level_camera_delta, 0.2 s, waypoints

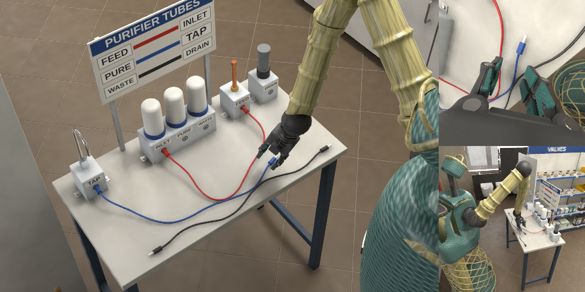R 108 1618 1307, -29 94 19, 76 35 -55, 46. Camera 1707, -3 77 64, 100 3 0

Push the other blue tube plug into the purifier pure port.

R521502505499505499500
